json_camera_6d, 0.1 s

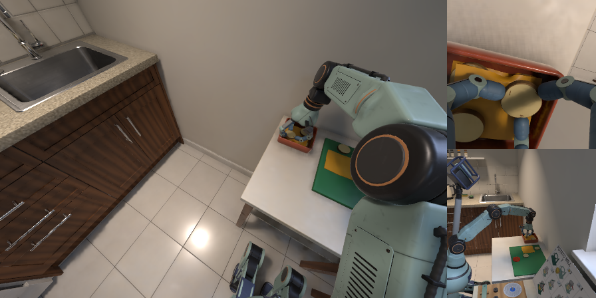R 283 -59 635, -15 60 79, -71 -61 34, 40, tips 0 -28 133, 24 14 133, -24 14 133. Base. Camera 514, 0 -57 -82
{"arm": {"position": [0.283, -0.059, 0.635], "rotation": [-0.685, 0.510, -0.520, -0.713, -0.615, 0.337], "gripper": 0.040, "thumb": [0.000, -0.028, 0.133], "index": [0.024, 0.014, 0.133], "middle": [-0.024, 0.014, 0.133]}, "base": [0.000, 0.000, 0.000]}

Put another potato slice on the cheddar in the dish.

{"arm": {"position": [0.283, -0.059, 0.634], "rotation": [-0.685, 0.510, -0.520, -0.713, -0.615, 0.337], "gripper": 0.037, "thumb": [0.000, -0.027, 0.132], "index": [0.023, 0.014, 0.133], "middle": [-0.023, 0.013, 0.132]}, "base": [0.000, 0.000, 0.000]}
